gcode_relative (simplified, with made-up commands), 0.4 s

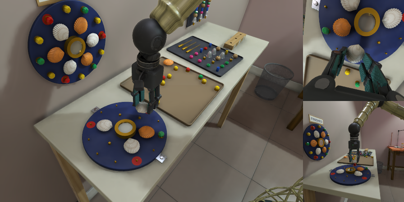R 789 -31 67, 0 0 -100, 97 -24 0, 45. Base. Camera 630 418 523, 22 -70 -69, -93 -35 6

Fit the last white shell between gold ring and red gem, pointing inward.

G91 G1 X4.7 Y10.0 Z-19.6 A-0.2 B0.2 C-2.0 S35.3
